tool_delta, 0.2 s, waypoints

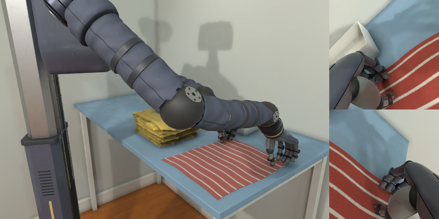R 363 427 759, 4 100 2, 82 -5 57, 28, tips 15 27 123, 21 69 125, 4 71 125, -12 68 122, -28 70 109. L 237 427 938, 3 100 2, -82 4 -57, 28, tips 15 -27 124, 21 -69 125, 4 -71 125, -13 -68 121, -28 -70 109. Base. Camera 442, -1 30 95, 100 2 0

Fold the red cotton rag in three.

R500498505499500500478t502518495i499490497m500494498r500499500l500498500 L500501503500500500478t502483495i500510498m500506499r500502500l501502500 B500500500
